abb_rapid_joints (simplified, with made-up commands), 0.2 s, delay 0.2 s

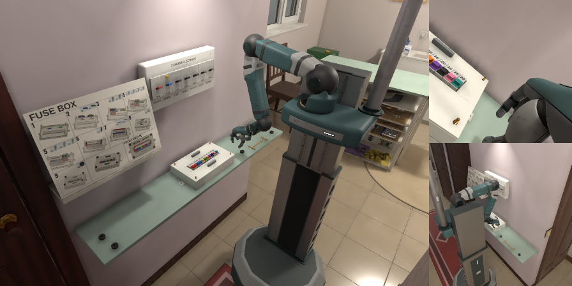R joints 96 74 130 -72 -1, 20 -374 109, -1 -18 -98, -10 -98 18, 21, tips 15 21 124, 16 72 125, 6 44 75. Torso joints 888. Base. Camera 1035 336 936, -63 -54 -56, -66 75 3
MoveAbsJ [96.2,73.9,130.1,-71.5,-1.0], v10, fine, tool0;
g_MoveTo 21.4;
Set_thumb [15.0,21.3,124.1];
Set_index [15.7,71.8,125.1];
Set_middle [6.3,43.7,74.5];
Set_torso [887.8];
Set_base [0.0,0.0,0.0];

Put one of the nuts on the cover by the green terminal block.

MoveAbsJ [96.0,73.5,130.4,-71.3,-0.5], v300, fine, tool0;
Set_thumb [15.2,21.0,124.1];
Set_index [15.6,72.0,125.1];
Set_middle [6.4,43.3,74.9];
Set_base [-120.6,0.0,0.0];
